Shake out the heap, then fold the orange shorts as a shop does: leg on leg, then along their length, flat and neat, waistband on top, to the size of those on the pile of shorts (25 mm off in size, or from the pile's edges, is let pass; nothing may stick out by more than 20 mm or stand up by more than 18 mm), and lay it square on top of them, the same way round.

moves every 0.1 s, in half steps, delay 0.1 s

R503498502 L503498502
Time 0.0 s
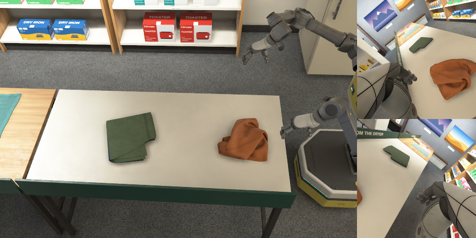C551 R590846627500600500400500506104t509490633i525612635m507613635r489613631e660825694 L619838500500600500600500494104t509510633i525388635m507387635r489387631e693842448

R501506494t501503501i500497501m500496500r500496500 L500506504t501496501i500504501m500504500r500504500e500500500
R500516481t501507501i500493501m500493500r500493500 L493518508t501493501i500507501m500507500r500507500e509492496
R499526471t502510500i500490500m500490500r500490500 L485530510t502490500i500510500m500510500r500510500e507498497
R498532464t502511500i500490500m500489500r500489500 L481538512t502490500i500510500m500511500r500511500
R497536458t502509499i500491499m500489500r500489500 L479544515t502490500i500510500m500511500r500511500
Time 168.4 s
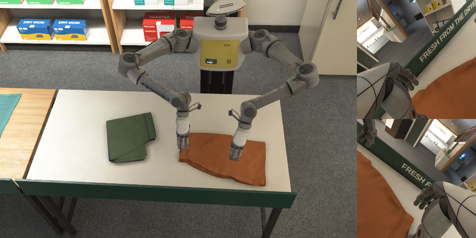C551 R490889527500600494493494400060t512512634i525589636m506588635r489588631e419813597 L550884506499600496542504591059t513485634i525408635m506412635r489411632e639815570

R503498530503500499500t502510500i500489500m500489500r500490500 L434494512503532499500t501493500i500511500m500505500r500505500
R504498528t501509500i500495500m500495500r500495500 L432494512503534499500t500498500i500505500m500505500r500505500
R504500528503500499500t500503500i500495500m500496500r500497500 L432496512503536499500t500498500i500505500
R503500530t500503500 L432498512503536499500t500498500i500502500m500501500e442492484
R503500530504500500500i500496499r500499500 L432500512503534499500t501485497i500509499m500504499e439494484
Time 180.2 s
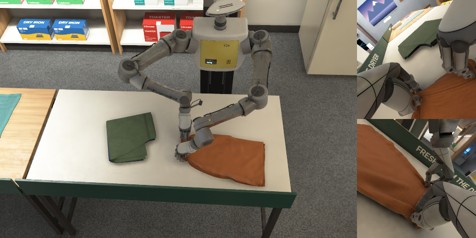C551 R494909551500600500493500400002t519551633i518570635m505569634r489564631e418822596 L488909515500600500600500499000t519451631i524434636m506438636r489444632e585841561

R519464507t505537476 L520462498t504467480
R520464505t505537476 L522460499500500500500t504467480
R523464505t505537476 L527460498501500503500t504467480
R527464505t505537476 L533460496500500504500t504467480e531480495
R533462504502502501500t505537476 L535458496500500504500t504467480
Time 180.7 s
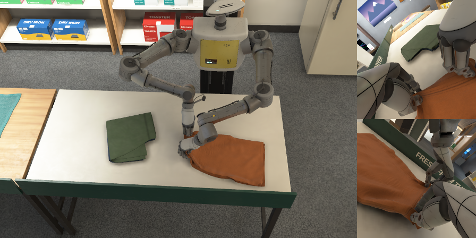C551 R498900551500600500493500400002t519552633i518570635m505569634r489565631e421817594 L494900515499600500600501499000t519451631i524434636m506438636r489444632e592836560

R535460505t505537476 L538456495t504467480
R537460504t505536476m501489496 L540458496501500503500t504467480
R542460504t505536476 L543456495500500504500t504467480
R545460504t505536476 L546458493500500504500t504467480
R545460504t505536477 L548458494500502504500t504467480
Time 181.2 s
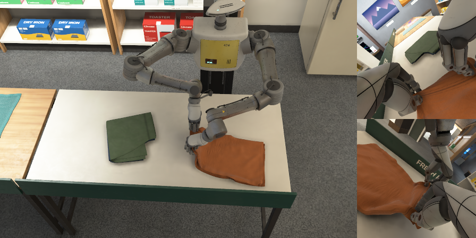C551 R507890551499600500492500400001t519553632i517571636m505570634r489565631e426813590 L502891515496600500600504499000t519451631i524434636m506438636r489444632e601832560

R546460505t505535477 L550458495500502504500t504467480
R547462503t504534478 L550458495500500504500t504467480e542482504
R548462501t504532478 L551458493500500504500t504467480
R546462502t504532479e539478482 L550460495t504467480
R546462502t504532479 L550462495501500505500t504467480
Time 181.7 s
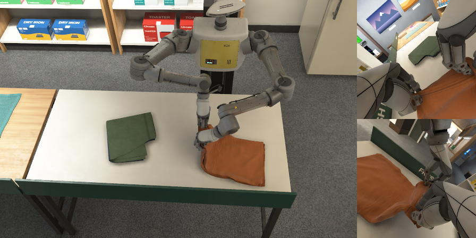C551 R518881551499600500492500400000t520556631i517573636m505571635r489565631e436808585 L514881514492600500600508498000t519451631i524433637m506438636r489444632e613827561

R546464502t504531479 L548462494501500505500t504467480
R546466502t504531479 L549464492501500505500t504467480
R546468502t504531479 L548464494500502504500t504467480m500516492
R545468504t504531479 L547466496499502506500t504467480
R543470503t504531479 L545468495499500506500t504467480
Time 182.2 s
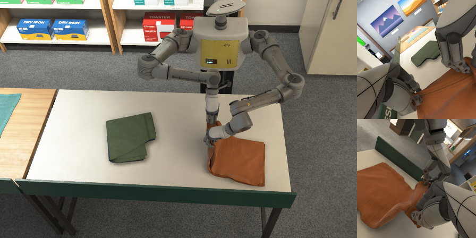C551 R531871550499600501492500400000t520556631i517573636m505571635r489565631e448802581 L527872513487599500599513497000t519451631i524433637m506438636r489444632e626825564

R541472502t504531479 L545470495501500505500t504467480
R540474503t504531479 L543472495501500505500t504467480i496531486
R537476504t504531479 L541474494500500504500t504467480e526494511
R536476503t504531479 L538474495500500504500t504467480
R533478504t504531479 L535476496500500504500t504467480r500501500
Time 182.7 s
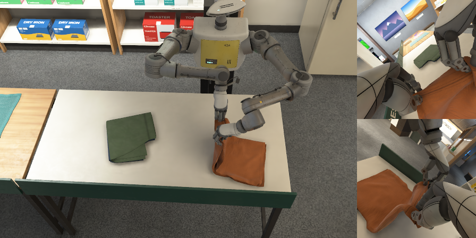C551 R540865549499600501492500400000t520556631i517573636m505571635r489565631e457799579 L538866512482598501598518496000t519451631i527434637m507437636r489444632e635824567

R531480503t504531479 L533478496500500504500t504467480
R528484503t504531479 L530482497t504467480
R523488505t504531479 L524484496499500502500t504467480
R513492506t504531479 L513490498t504467480
Rt504531479 Lt504467480
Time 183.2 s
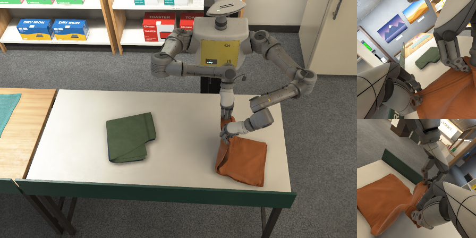C551 R547862549499600500492500400000t520557631i517573636m505571635r489565631e463797578 L544862511480598501598520496000t519451631i527434637m507437636r489445632e639824569

Rt504531479 L498496499500500500500t504467480
Rt504531479 Lt504466480
Rt504531479 Lt504466480
Rt504531479 Lt504466480
Rt504531479 Lt504466480
Rt504531479 Lt504466479m499518491
Rt504531479 Lt504466479
Rt504531479 Lt504466479
Rt504531479 Lt504466479i493531486
Rt504531479 Lt504466479
Rt504531479e494522491 Lt504466479
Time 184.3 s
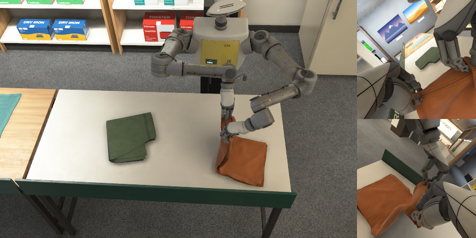C551 R547862549499600500492500400000t520557631i517573636m505571635r489565631e463797578 L544862511480598501598520496000t519450631i527434637m508436637r489445632e640824569

Rt504531479e492540486 Lt504466479r500501500
R501502505t504531479e496546484 L503498499t504466479
R510506503t504531479e508534486 L511504497499500502500t504466479
R521510501t504531479 L521508496500500504500t504466479
R528512501t504531479 L528510496t504466479
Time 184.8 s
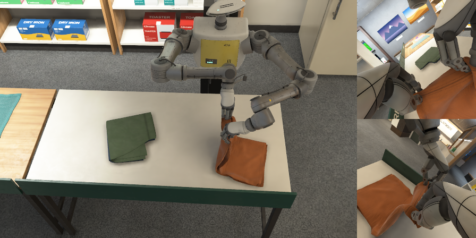C551 R548862549499600501492500400000t520556631i517573636m505571635r489565631e465804575 L545863511479598501598521496000t519450631i527433637m508437637r489446632e641825570

R531514500t504531479 L531512495500502504500t504466479
R532516498t504531479 L533514496500502504500t504466479
R533518499499502497500t504531479 L535516496500502504500t504466479
R536520498t504531479 L538518495500500504500t504466479
R539522498t504531479 L540518496500500507500t504466479
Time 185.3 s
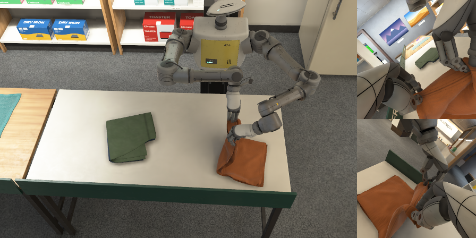C551 R556866548499600501491501400000t520556631i517573636m505571635r489565631e471806573 L553867510476597502597524495000t519450631i527433637m508437637r489446632e646829571

R542524497t504531479 L540520496500502507500t504466479e516522508
R542524497t504531479 L542522497500502507500t504466479e516518508
R540524496500502500500t504531479 L543524495499502506500t504466479
R542528497t504531479 L544528496499502506500t504466479
R544526496499502497500t504531479 L543524495500502507500t504466479
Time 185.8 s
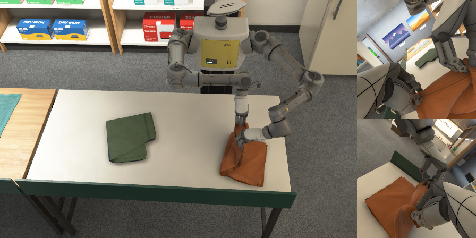C551 R566873546499600501491501400000t520556631i517573636m505570635r489565631e482811571 L563873509470595502595530494000t519450631i527433637m508437637r489446632e652834575

R544528496t504531479 L544528496501502505500t504466479
R544528496t504531479 L545528495501502505500t504466479
R544530496498502499500t504531479 L544530496501502505500t504466479
R543532498t504531479 L544530496500502504500t504466479
R542532497t504531479 L544530496500502504500t504466479
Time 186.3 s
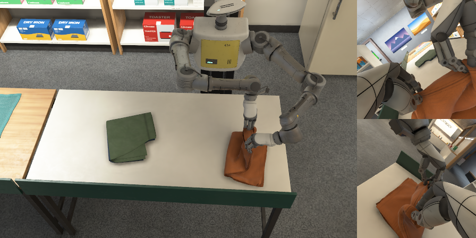C551 R579882544500600501489501401000t520556631i517573636m505570635r489565631e497817571 L576882508464593503593536492000t519450631i527433637m508436637r489446632e657842579

R542532497t504531479 L542530497500504504500t504466479e499520502
R542532497t504531479 L540532496501504505500t504466479e494522499
R542532497498502499500t504531479 L540532496501504505500t504466479e492522498
R539532498t504531479 L539532498t504466479
R539532498t504531479 L537530497500502504500t504466479
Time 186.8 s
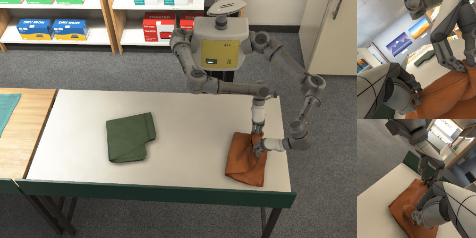C551 R590890543500600500488500401000t520556631i517573636m505570635r489565631e509823572 L587890507460591504591541490000t519450631i527433637m508436637r489446632e658848580

R536530498501502498500t504531479 L534528497500502504500t504466479
R536530498t504531479 L533530496501502503500t504466479
R533530499t504531479 L530526497501502503500t504466479m497519491
R531528500t504531479 L529526499501502503500t504466479i493532485
R528526501498502499500t504531479 L527524498501502503500t504466479
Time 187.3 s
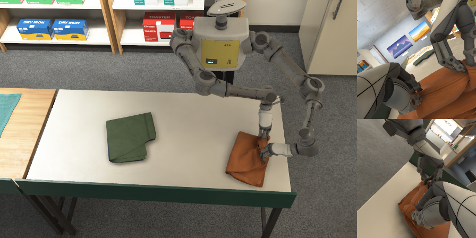C551 R599898542500600501487501401000t520556631i517573636m505570635r489565631e517828574 L595898505456590505589544489000t519450631i527433637m508436637r489446632e657852580

R526524499t504531479 L525522497501502503500t504466479
R525522501t504531479 L522522499501502503500t504466479
R522520502t504531479 L519520500499502502500t504466479
R517516503t504531479 L514514499499502502500t504466479
R510510503t504531479 L507506500t504466479
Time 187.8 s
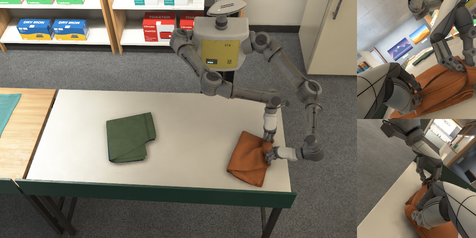C551 R606905541500600501486501401000t520556631i517573636m505570635r489565631e526833578 L603905505454588506587547487000t519450631i527433637m505437637r489446632e654856579

Rt504531479 Lt504466479
Rt504531479 Lt504466479
Rt504531479 Lt504466479
R497496505t504531479 L496494502t504466479
R494486506t504531479 L493484503t504466479
R491476504t504531479 L489474503501498498500t504466479e499484495
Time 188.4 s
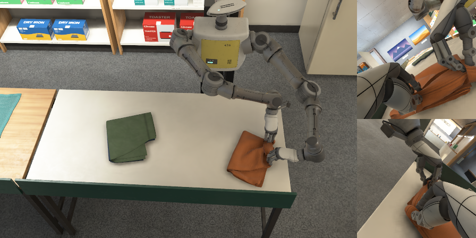C551 R607905541500600500486500401000t520556631i517573636m505570635r489565631e526832578 L603905505453588507587547487000t519450631i527433637m505437637r489446632e654856579

R487470502t504531479 L488468500499498497500t504466479
R487470502t504531479 L488468500499500497500t504466479
R488472500t504531479 L489470498499500497500t504466479
R489476498t504531479 L490474497500500496500t504466479
R490482497t504531479e500482500 L494480494t504466479
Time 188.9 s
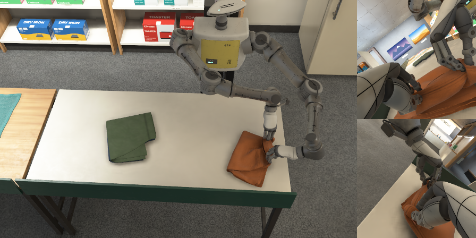C551 R605899541500600500486500401000t520556631i517573636m505570635r489565631e523829577 L601899504455589506588546487000t519450631i527433637m505437637r489446632e655852579

R492488493500502500500t504531479e505482503 L496488491499500497500t504466479
R496498488t504531479e505498503 L501498487499498497500t504466479
R498506485500502500500t504531479 L506506483500498496500t504466479
R499514486500504500500t504531479 L506512483500500496500t504466479
R500518488t504531479 L503516488t504466479
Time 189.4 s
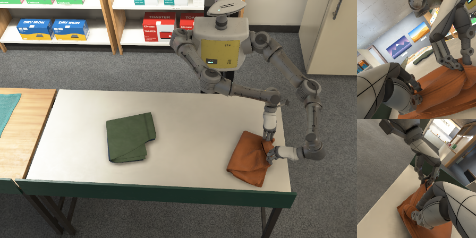C551 R604898538500600500485500401000t520556631i517573636m505570635r489565631e523826577 L602898501457590506589543488000t519450631i527433637m505437637r489446632e651851576

R501522494t504531479 L503518495498500496500t504466479
R501522498500502500500t504531479 L505518499t504466479
R502522501t504531479 L504518500t504466479
R502520501t504531479 L499518502t504466479
R501520503500502500500t504531479 L496518502t504466479
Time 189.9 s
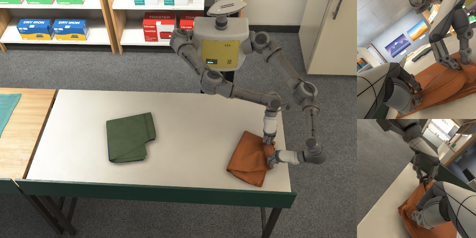C551 R604903535500600500483500401000t520556631i517573636m505571635r489565631e525830578 L604903498459591506590541488000t519450631i527433637m505437637r489446632e646852574

R501516503t504531479 L499514502499500497500t504466479
Rt504531479 Lt504466479
R500502504t504531479 Lt504466479
Rt504531479 Lt504466479
Rt504531479 Lt504466479
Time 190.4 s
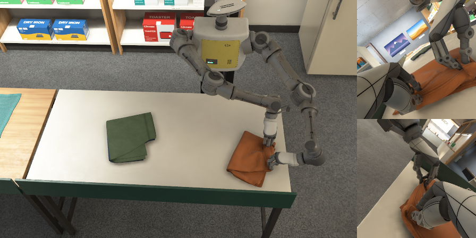C551 R605907535500600500483500401000t520556631i517573636m505571635r489565631e526832578 L604907498460591506591541487000t519450631i527433637m505437637r489446632e645854573

R499498502t504531479 Lt504466479
Rt504531479 Lt504466479
R498498503t504531479 Lt504466479
Rt504531479 Lt504466479
Rt504530479 Lt504467480i493531486
R498500503t501517489i505476492m501493497r500504500 Lt502479489i495522491m501510494r499494501
R498502503501502498500t496488500i507494497m501503499r500511500 L497496505499498497500t498506500i497503497m501495498r500488500
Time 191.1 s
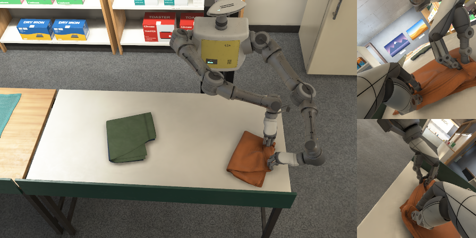C551 R605906535500600500483500401000t520556631i517573636m505571635r489565631e526832578 L604907498460591506591540487000t519450631i527434637m505437637r489446632e645854573

Rt494467504i505505499m501509500r500515500 L497496505499498495500t495525503i498490498m501486498r500475501
R500500504t494464503i503509499m500510500r500512500 L497496505499498495500t495529503i498488498m500484498r500481500
Rt495470502i502512500m500509501r500507500 L497496505499496495500t495528502i499486499m500486499r500487499
Rt498489500m500503500 L497498505499496495500t498510500i500494500m500495500
Rt500499500i501504500 L497496505499498495500t500501500i500499501m500500501
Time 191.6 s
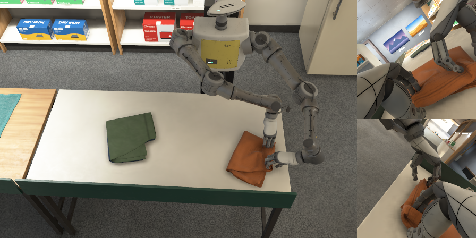C551 R605907535500600501482501402046t513519634i525581635m506581635r489581631e526832578 L604907498464593504593536489043t514480634i524421635m506420634r489422632e648853575

R497498501498500499500 L498496503500498496500
Ri500500501
Lt500499500i500501500
Lt500499500
Ri499499500
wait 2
R496498502i500499500 L497496505
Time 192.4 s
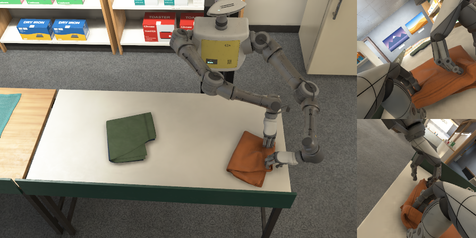C551 R605907535501600500482500402044t514521634i525581636m507581635r489581631e526832578 L604907498466594504593534490040t514477634i525421636m506421636r489421631e649853575

R493498503
L497496505
hold
hold
hold
R502496501501500498500 L499498502499500497500
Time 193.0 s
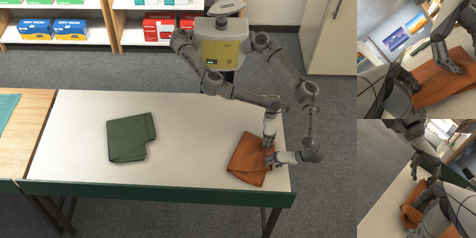C551 R604907535501600500482500402044t514521634i525581636m507581635r489581631e526832578 L604907499466594504593534490040t514477634i525421636m506421636r489421631e650853575

R504496500499498497500 L502498501498498496500
R505498499500498496500 L503498502499498495500
R505500499499498495500 L506498501499498495500
R505498499499498495500 L504498500499498495500
R505498499499496495500 L504498500499496495500
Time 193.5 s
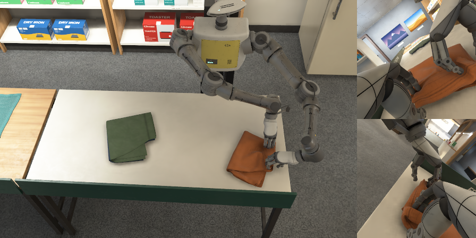C551 R606907534504600500483501401044t514521634i525580636m507581635r489581631e526833578 L605907498469595503595531491040t514477634i525421636m506421636r489421631e650852576

R508498498499496495500 L506498501500496493500
R508498498499496495500 L507498500498496492500
R509498496499496495500 L507498500498498492500
R509498496500496493500m500500501 L507498500500496493500
R511498497498496492500 L507498500500496493500
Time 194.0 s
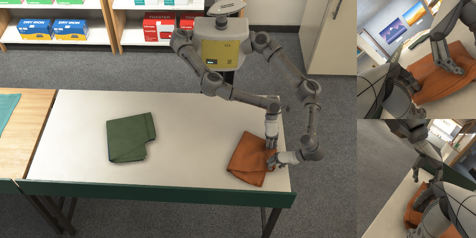C551 R609907533509600499487501401044t514521634i525580636m507581635r489581631e525833578 L608907497476597501597524495040t514477634i525421636m506421636r489421631e652851577

R508498498498496492500 L508498498498496492500
R508498498500496493500 L508496498498496492500
R511498497500496493500m500499500 L510496499
R514498497498496492500 L513496498500498496500
R515500495498498492500 L514498497500496496500
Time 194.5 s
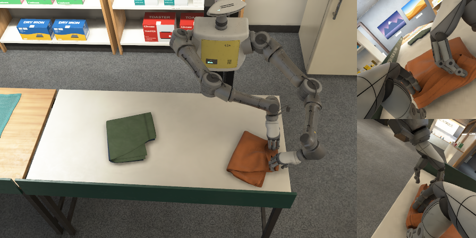C551 R613907532515599499491501400044t514521634i525580636m507581636r489581631e524834577 L611907496481598500598519497040t514477634i525421636m506421636r489421631e653850577

R513500494500498493500 L513498498499496495500
R512498496500496493500 L513498498499496495500
R511498497498496492500m500501500 L513498498500498493500
R511498497499496490500 L510498499500498493500
R508498498499496490500 L507498500499496495500
